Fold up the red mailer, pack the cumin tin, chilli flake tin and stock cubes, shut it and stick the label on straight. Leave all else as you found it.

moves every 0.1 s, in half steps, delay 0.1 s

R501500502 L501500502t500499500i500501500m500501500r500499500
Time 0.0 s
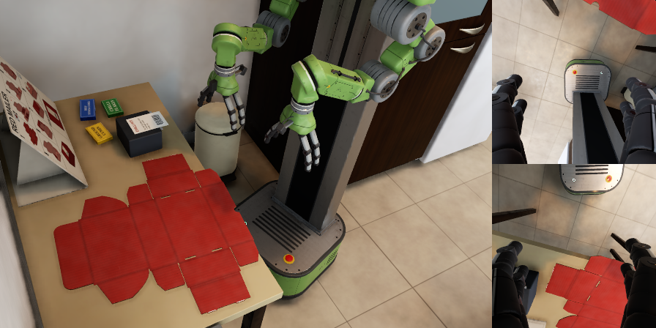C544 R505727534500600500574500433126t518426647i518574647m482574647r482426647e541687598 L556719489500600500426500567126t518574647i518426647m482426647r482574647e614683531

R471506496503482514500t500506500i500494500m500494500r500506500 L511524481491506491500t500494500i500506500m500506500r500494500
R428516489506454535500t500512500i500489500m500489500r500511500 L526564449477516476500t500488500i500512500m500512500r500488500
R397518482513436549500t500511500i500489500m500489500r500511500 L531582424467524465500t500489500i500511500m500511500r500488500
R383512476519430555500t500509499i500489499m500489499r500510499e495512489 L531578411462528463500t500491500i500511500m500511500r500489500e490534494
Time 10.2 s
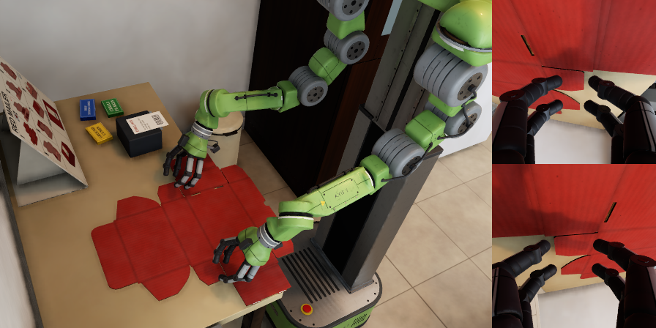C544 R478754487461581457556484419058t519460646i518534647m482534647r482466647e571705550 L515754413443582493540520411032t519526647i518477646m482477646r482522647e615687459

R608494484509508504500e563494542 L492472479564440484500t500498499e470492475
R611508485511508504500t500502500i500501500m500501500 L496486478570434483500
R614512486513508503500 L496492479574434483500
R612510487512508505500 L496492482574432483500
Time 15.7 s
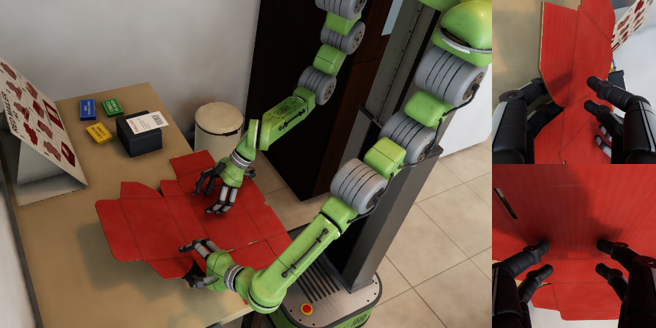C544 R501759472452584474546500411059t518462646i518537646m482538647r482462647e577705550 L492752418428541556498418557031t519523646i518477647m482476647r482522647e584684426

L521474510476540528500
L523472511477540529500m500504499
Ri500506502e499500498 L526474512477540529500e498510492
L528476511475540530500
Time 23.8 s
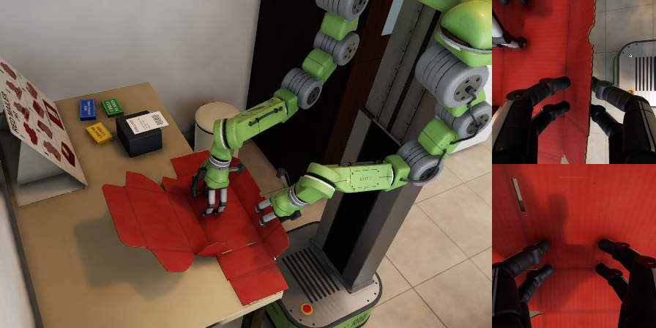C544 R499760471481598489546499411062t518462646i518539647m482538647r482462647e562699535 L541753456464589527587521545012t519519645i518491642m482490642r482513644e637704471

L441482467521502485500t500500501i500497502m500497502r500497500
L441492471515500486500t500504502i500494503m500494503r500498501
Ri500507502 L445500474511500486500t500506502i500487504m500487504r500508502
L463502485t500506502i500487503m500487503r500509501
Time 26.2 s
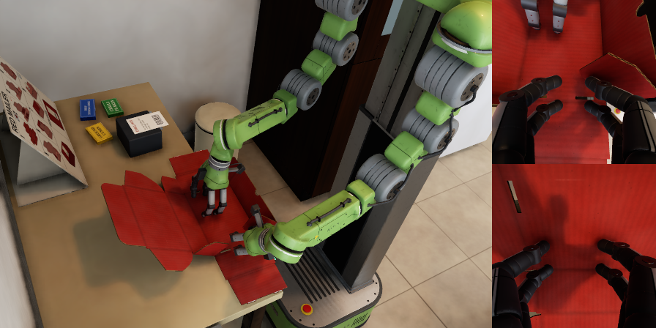C544 R499760471481598489546499411060t518462646i518538646m482538647r482462647e562699534 L528758441471577557589499545028t518521646i518477646m482477646r482523647e607701451

L503504564
L504502540t500501500
L503502510t500502500
L503498470r500502500
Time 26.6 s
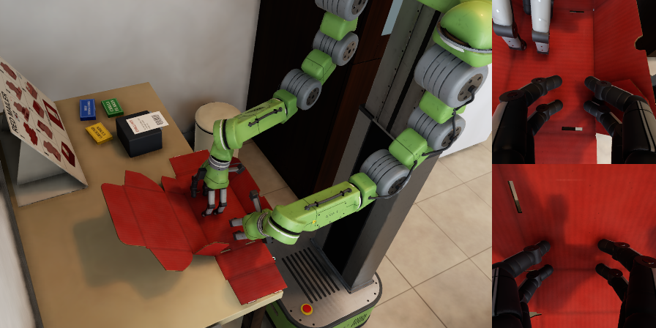C544 R499760471481598489546499411060t518463646i518538646m482538647r482462647e562699535 L528758452471577557589500546028t519521646i518477646m482477646r482522646e611703457

L502496436
Rt500499500 L511496423t500501500
L522496422t500501501
L530498425
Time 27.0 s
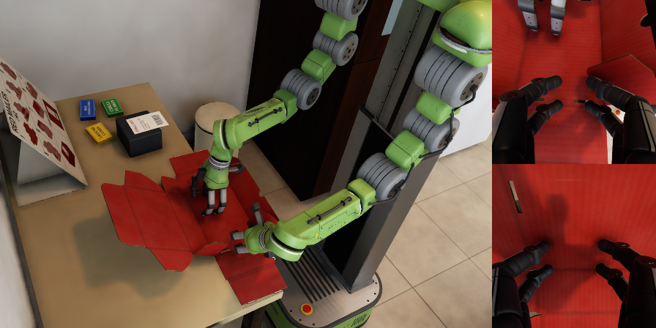C544 R499760471481598489546499411060t518462646i518538646m482538647r482462647e562699535 L530758439471576558589500546029t519522646i518477646m482477646r482523646e608701452

L530498434e494496470
L518498460e497500481
L506500486e498500492
Le499500498
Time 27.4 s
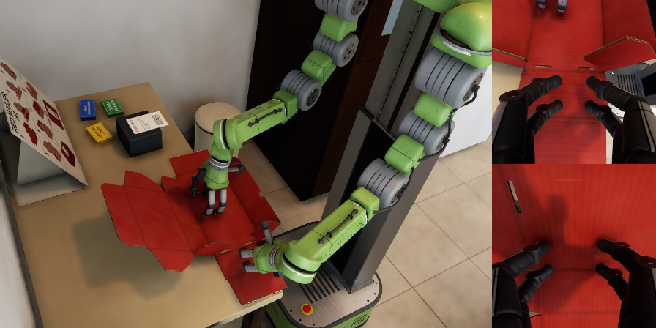C544 R499760471481598489546499411060t518462646i518538646m482538647r482462647e562700535 L534757427470576558589500546030t519523647i518477646m482477646r482523646e606700446

hold
Rt500499501
hold
L499498503
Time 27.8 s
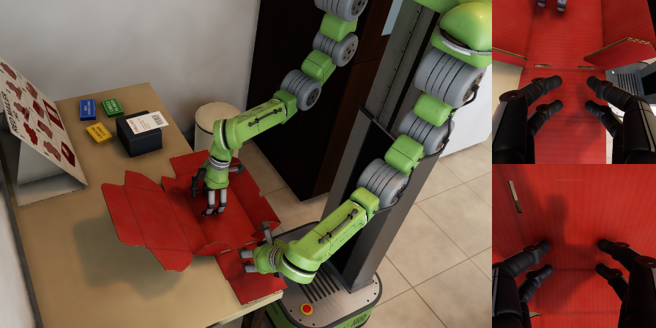C544 R499760471481598489546499411060t518462647i518538646m482538647r482462647e562700535 L535757427470576557589500546030t519523647i518477646m482477646r482523646e606700446

L500498504
hold
Rt500499500
hold
L500500500
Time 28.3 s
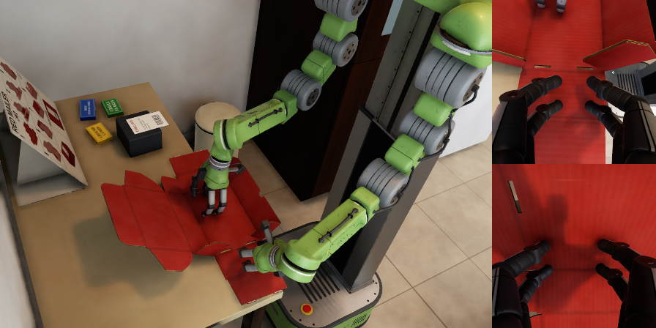C544 R499760471481598490546500411060t518462647i518538646m482538647r482462647e562700534 L535757427471577557589500546030t519523647i518477646m482477646r482523646e607700446

R508516507i500505502 L492482488500502491500
R508508507 L475450468500506478500
R508504507 L452444453499508471500
R506504504 L433472455499506476500
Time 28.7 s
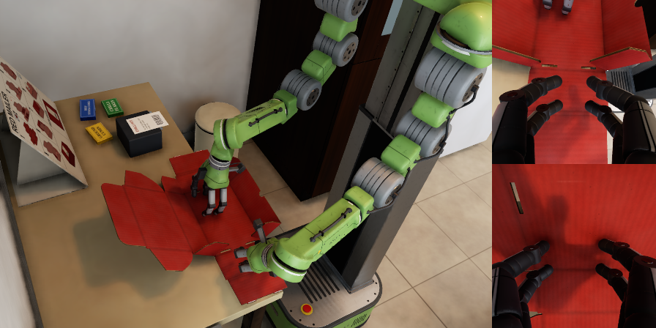C544 R499760471481598490546500411062t518461647i518539647m482538647r482462647e562700535 L531751423480579558590491544030t519523647i518477646m482477646r482524646e601696442

L428510467500502487500
Rt500501500i500502501 L433542478
Ri500502500 L456552488497500499500
L485540496
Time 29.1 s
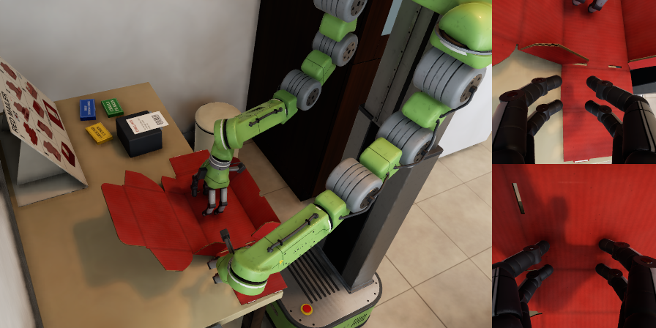C544 R499760471481598491547500411062t518462647i518540648m482538647r482462647e562700535 L517755416489580560589481541030t519523647i518477646m482477646r482524646e582686428

Ri500501500 L507522505
Ri500501500 L519510511
L525504514
L528504515
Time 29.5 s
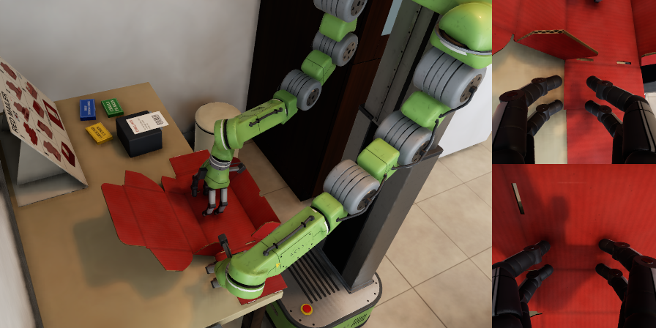C544 R499760471481598491546501411062t518462647i518540647m482538647r482462647e563700535 L518759417489581558589482542030t519523647i518477646m482477646r482524646e581687428

Ri500500499 L522502513
L513504509
R504506503 L504494504m500502500
R501510502i500499500 L501476502
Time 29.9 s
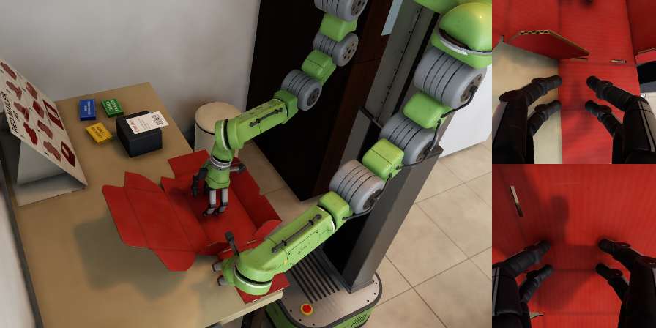C544 R499760471481598491547501411061t518462647i518539646m482538647r482462647e563700535 L521759418488581558589483542030t519523647i518477646m482475647r482524646e585690431

R502514504 L497460499m500503500
R502518504e500502500 L497454499m500501500e500490500
R504520503 L496464500
Ri500499502 L496482500
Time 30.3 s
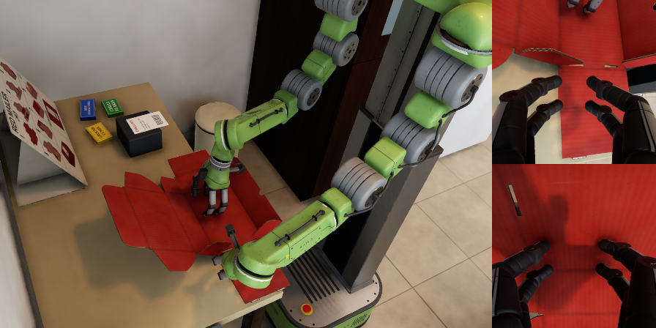C544 R499761471481598491547500412061t518462647i518539645m482538647r482462647e562699535 L521751418488581558589483542030t519523647i518477646m482477647r482524646e585688431

R503520505
hold
hold
Rt500501500 L534504496
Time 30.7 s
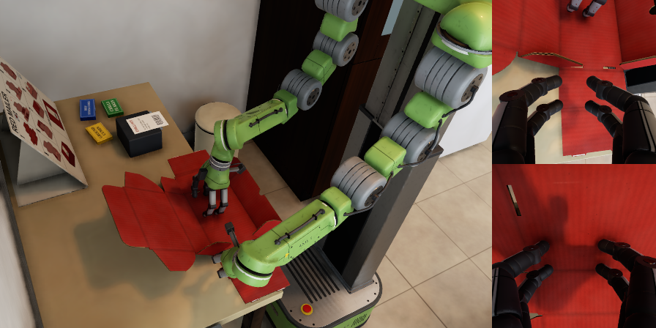C544 R499761471482598490547500412061t518461647i518538646m482538647r482462647e562699534 L520750418489581558589482542030t519523647i518477646m482477647r482524646e585687431

Ri500500503 L569508490
L586512489
L585510487500500500500
L585512487
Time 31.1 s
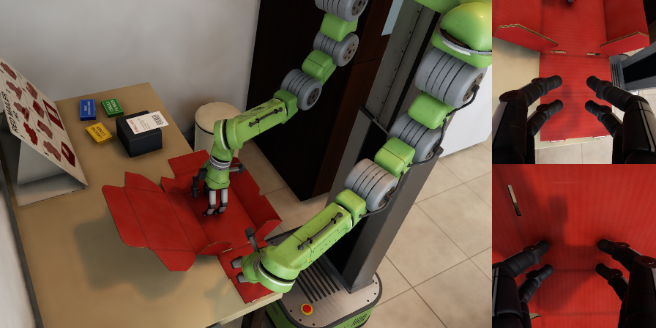C544 R499760471482598490547499412060t518462647i518538646m482538647r482462647e562699534 L534751416488581558589483542030t519523647i518477646m482477647r482524646e593690433

L581510487499502503500
L561510488496514524500
L538506488492526546500
L527506487490530556500
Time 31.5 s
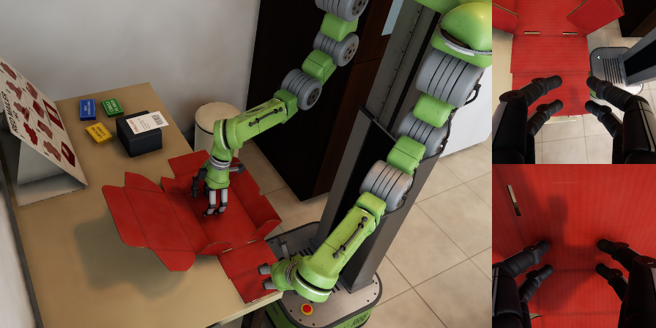C544 R499760471482598490547499412060t518462647i518538647m482538647r482462647e562699535 L549753412481580557593496536030t519523647i518477646m482477647r482524646e604694438

Ri500501502 L524506486489530559500
L524506486490530561500
L524506486490532561500
L524506486489532559500
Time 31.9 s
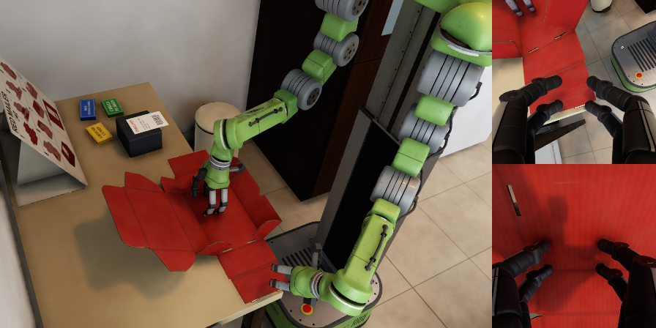C544 R499760471482598489547499412060t518462647i518538647m482538647r482462647e562699535 L554754409460571557591540514030t519523647i518477646m482477647r482524646e613700441

L522506487489530559500
Rt500502500 L521506485489530559500
R503522505 L521508485487530560500
L521510485488530562500
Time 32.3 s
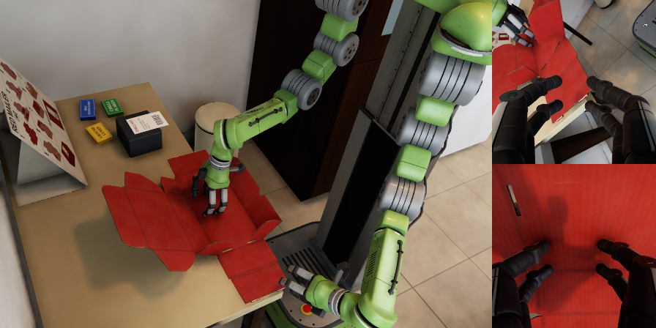C544 R499760471482598489547499412060t518462647i518538647m482538647r482462647e562699535 L558755406445555563565576491030t519523647i518477646m482477647r482524646e617703438

Ri500502502 L519518488489530559500
L513540496490526547500
L504554507493518535500
Rt500501499 L492538524496510520500
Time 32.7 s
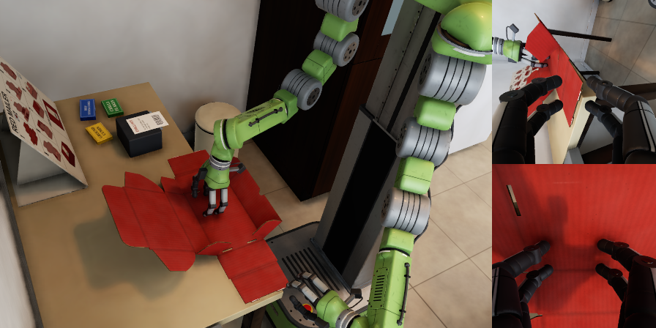C544 R499760471482598489547499412060t518462647i518538647m482538647r482462647e562699535 L562761405441536572527593476030t519523647i518477646m482477647r482524646e617703427

L481512538
L477500547497500499500
Rt500499501i500504502 L478492546495500498500
Rt500499501 L487472531481506503500
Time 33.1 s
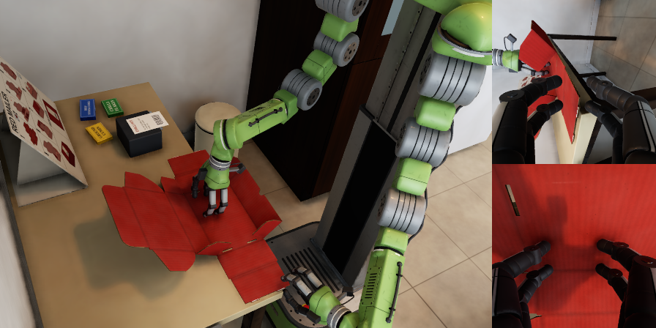C544 R499761471482598489547499412058t518463646i518537646m482538647r482462647e562699535 L559763412441534573521594474030t519523647i518477646m482477647r482524646e616706430

Re504504500 L495452516466516504500e510512555
L497440513461522497500r500499500
Rt500498500 L495440516462522490500
Ri500504502 L484438517464522482500
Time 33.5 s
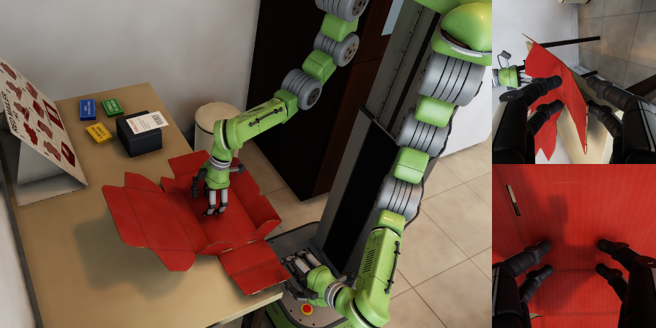C544 R499760471482598490547499412058t518463647i518537646m482538647r482462647e562699534 L558754416449552569518584449030t519523647i518477646m482477647r482524647e617708442

Rt500498500e505508502 L470436520466522477500r500498500e480460514
L455436522465516475500
L444440528462510474500r500497500
L439446535462500474500
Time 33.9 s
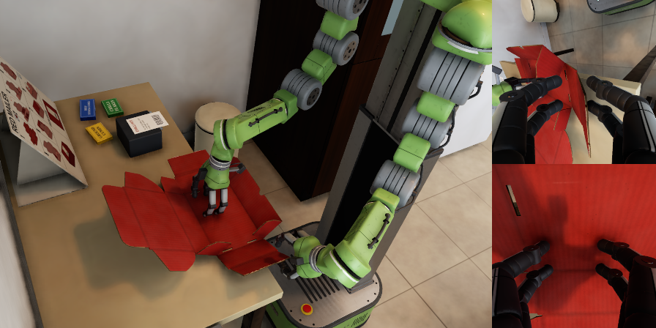C544 R499761471482598490547499412060t518462646i518538646m482538647r482462647e562699535 L552741420469577556523564426030t519523647i518477646m482477647r482525647e615702448

L435450539462494474500
L436458546464488473500r500497499
Ri500505502 L438464551465486475500r500497499
Rt500498501 L442472558462488477500
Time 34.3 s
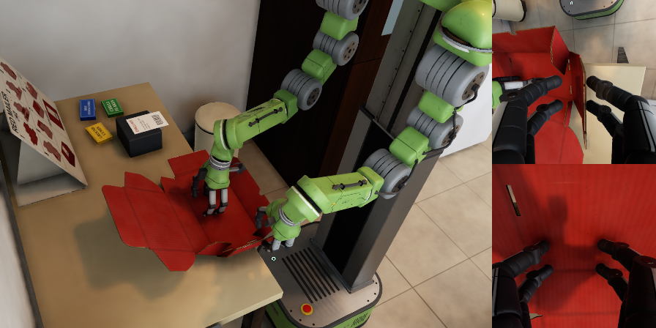C544 R499761471482598490547499412060t518462646i518538646m482538647r482462647e562699535 L539732428484594531538535414030t519523647i518477646m482477647r482523647e608698452

L444480563460492478500
L444492563467496483500
L442502563476498487500
L443514564486500494500
